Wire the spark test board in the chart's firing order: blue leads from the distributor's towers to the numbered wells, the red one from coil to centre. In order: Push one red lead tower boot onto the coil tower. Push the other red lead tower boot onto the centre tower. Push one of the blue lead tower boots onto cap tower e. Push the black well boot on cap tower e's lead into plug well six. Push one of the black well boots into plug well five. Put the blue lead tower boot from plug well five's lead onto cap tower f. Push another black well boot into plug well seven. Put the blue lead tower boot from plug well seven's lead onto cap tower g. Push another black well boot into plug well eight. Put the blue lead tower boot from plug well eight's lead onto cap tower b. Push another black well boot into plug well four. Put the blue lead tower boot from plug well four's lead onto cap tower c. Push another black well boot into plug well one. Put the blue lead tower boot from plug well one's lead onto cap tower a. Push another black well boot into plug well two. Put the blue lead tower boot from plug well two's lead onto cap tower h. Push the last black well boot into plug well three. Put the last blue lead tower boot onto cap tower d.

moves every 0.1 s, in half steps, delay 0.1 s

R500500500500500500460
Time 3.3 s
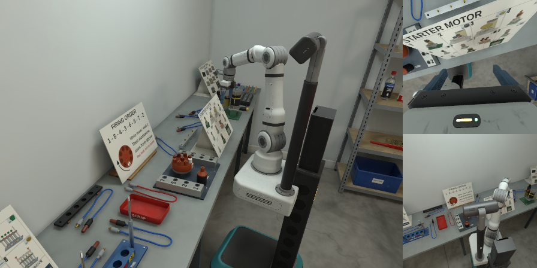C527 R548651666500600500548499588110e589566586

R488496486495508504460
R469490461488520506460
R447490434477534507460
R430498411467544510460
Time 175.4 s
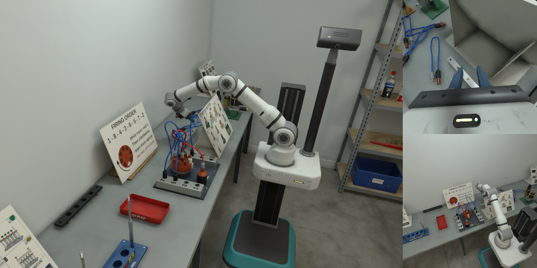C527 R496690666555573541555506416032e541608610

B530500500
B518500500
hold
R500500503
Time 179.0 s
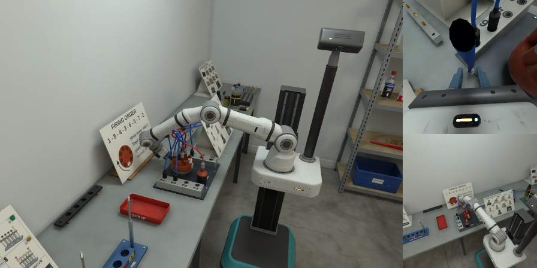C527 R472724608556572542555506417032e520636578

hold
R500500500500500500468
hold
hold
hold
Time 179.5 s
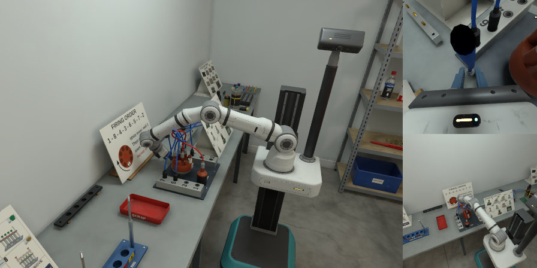C527 R472724608556572542555506417018e520636578

hold
hold
hold
hold
R494476495
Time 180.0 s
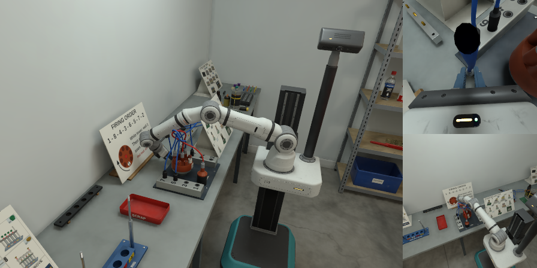C527 R472724608556572542555506417018e520636578

R486448492
R478416486
R476398482500498500500
R473382477502496501500
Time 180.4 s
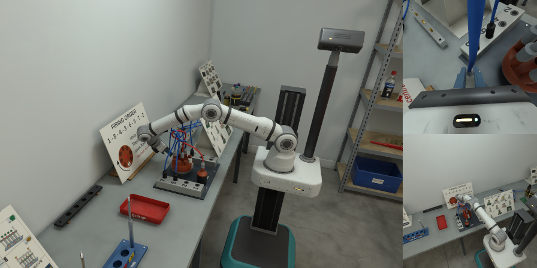C527 R468709606555572542555506417018e521631576

R475374476500492503500
R478372476499486504500
R482372474500480507500
R490372470500474510500
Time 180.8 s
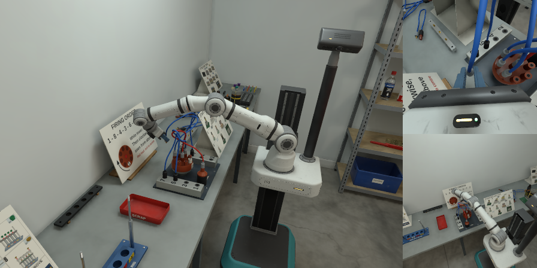C527 R463683601548574547562508422018e526620572

R497374468500468513500
R507374468500460513500
R518378466502452514500
R534384463502446514500
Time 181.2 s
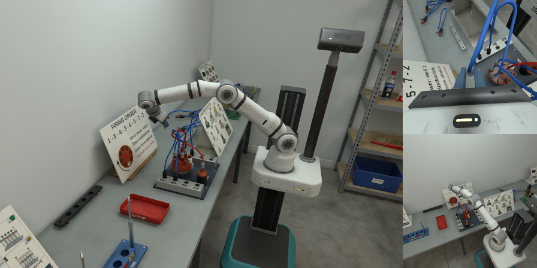C527 R464658594527577557580515442018e540599566

R549392462503440512500
R565412464505436506500
R581436466506436502500
R595468472509436494500
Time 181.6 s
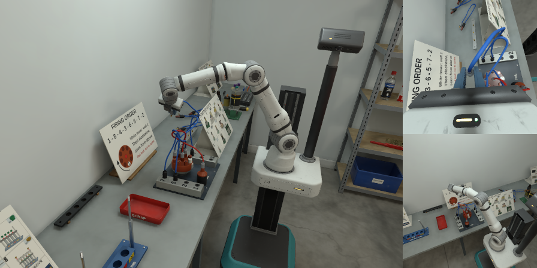C527 R476640587495576565596521482018e569576564

R606496480510438487500
R611530489511444478500
R613554501513450473500
R608572510517456468500
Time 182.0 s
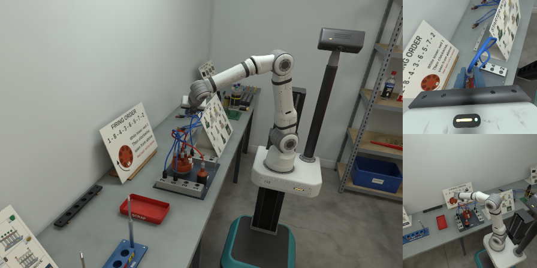C527 R498644584477573565597509524018e595566567

R602580518517460465500
R594588522518460461500
R585594527514458458500
R566598525512452458500
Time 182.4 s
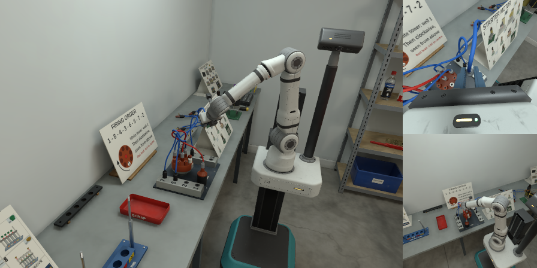C527 R518662588476571566584480551018e604565569

R544598521506448462500
R512592507497444468500
R483584492489440474500
R459572478483438482500
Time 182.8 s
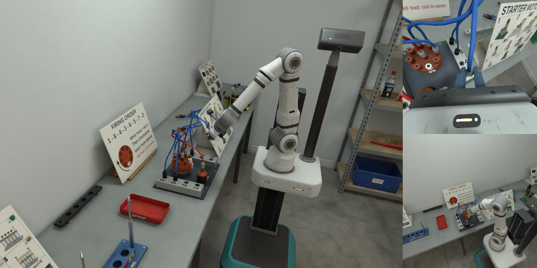C527 R521681590470577556551464578018e600565569

R446562469478438489500
R436550461475438496500
R431538455473436499500
R432526451472436504500
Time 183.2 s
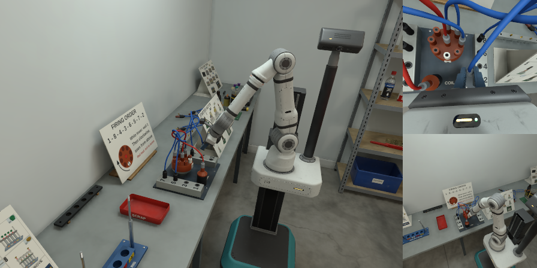C527 R510692583456586526510476597018e592567571

R433516449472438507500
R441506452474444511500
R448496460477450510500
R460490467482458511500
